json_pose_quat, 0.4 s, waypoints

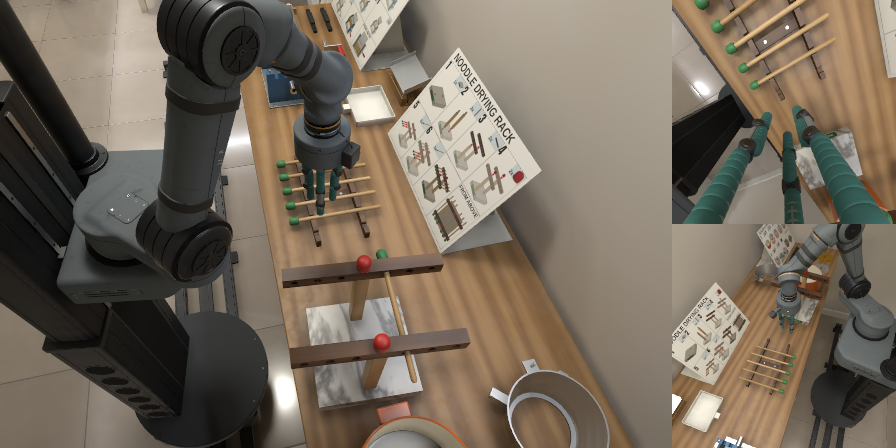R 398 110 175, 0 -1 -100, 92 39 -1, 38. Base. Camera 358 -462 900, 7 57 -82, 100 -8 3
{"arm": {"position": [0.398, 0.110, 0.175], "rotation": [0.002, 0.553, 0.833, -0.007], "gripper": 0.038}, "base": [0.000, 0.000, 0.000]}

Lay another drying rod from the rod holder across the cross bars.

{"arm": {"position": [0.363, 0.146, 0.128], "rotation": [0.001, 0.351, 0.936, -0.005]}}
